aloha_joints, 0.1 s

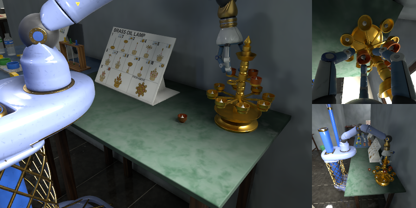R joints 34 55 -7 55 -7 66 73, 526 -432 195, -7 -23 -97, -31 -92 24, 50, tips 0 -33 147, 28 16 146, -29 16 146. Torso joints 588. Base. Camera -359 -763 500, 71 55 -44, 61 -79 0
[0.600, 0.958, -0.131, 0.957, -0.130, 1.149, 1.278, 0.35, 0.000, -0.033, 0.147, 0.028, 0.016, 0.146, -0.029, 0.016, 0.146, 0.588, 0.000, 0.000, 0.000]

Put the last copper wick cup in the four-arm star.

[0.594, 0.937, -0.132, 0.962, -0.130, 1.167, 1.279, 0.35, 0.000, -0.033, 0.147, 0.029, 0.016, 0.146, -0.029, 0.016, 0.147, 0.588, 0.000, 0.000, 0.000]
